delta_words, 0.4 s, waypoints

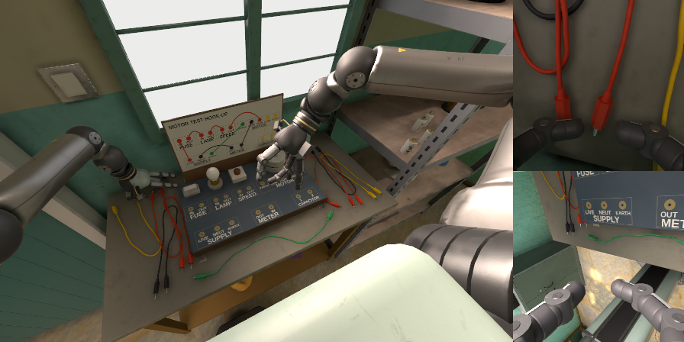R 28 405 327, -54 75 -39, 72 65 25, 22, tips 0 -21 145, 23 102 129, 0 19 147, -23 102 129. L -403 646 439, 8 99 14, -86 14 -49, 22, tips 0 21 129, 23 -98 133, 0 -19 131, -23 -103 129. Base. Head -24 49. Camera 663, 0 76 65, 100 0 0

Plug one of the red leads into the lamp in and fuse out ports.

R right 0 open 1t500500500i500500500m500500500r500500500 L down 14 tipaway 0t500500500i500495495m500500500r500500500 B500500500
